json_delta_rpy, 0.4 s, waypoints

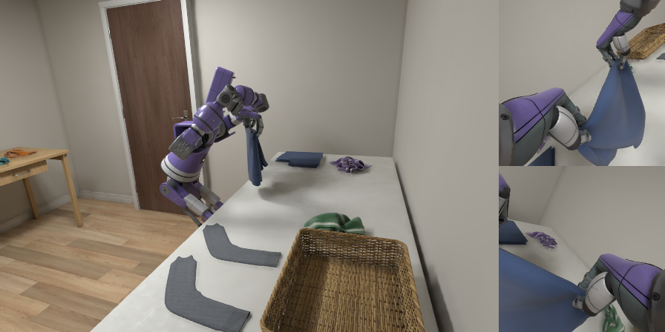R 498 -283 1107, 19 8 -98, 89 41 21, 2, tips 17 32 124, 21 50 125, 4 49 126, -13 47 122. L 395 -105 1107, 14 -2 -99, -98 14 -14, 3, tips 17 -32 124, 22 -50 126, 5 -49 126, -13 -48 122. Base. Camera 964 -1629 1393, -34 89 -30, 94 34 -5

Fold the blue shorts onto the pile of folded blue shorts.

{"right": {"position": {"x": 0.1, "y": -0.2, "z": 0.4}, "grip": 0.00, "thumb": {"thumb_x": 3.1, "thumb_y": 39.7, "thumb_z": -20.2}, "index": {"index_x": -2.9, "index_y": -25.3, "index_z": -13.4}, "middle": {"middle_x": 1.0, "middle_y": -14.5, "middle_z": -8.4}, "ring": {"ring_x": 0.1, "ring_y": -0.5, "ring_z": -0.2}}, "left": {"position": {"x": -0.2, "y": 0.3, "z": 0.4}, "rotation": {"roll": 0.0, "pitch": 0.0, "yaw": -0.1}, "grip": 0.00, "thumb": {"thumb_x": 3.8, "thumb_y": -41.7, "thumb_z": -21.0}, "index": {"index_x": -4.5, "index_y": 25.8, "index_z": -14.3}, "middle": {"middle_x": -0.1, "middle_y": 14.0, "middle_z": -7.8}, "ring": {"ring_x": 0.5, "ring_y": 1.3, "ring_z": 0.0}}, "base": {"forward": 10.0, "left": -9.8, "turn_left": 4.3}}
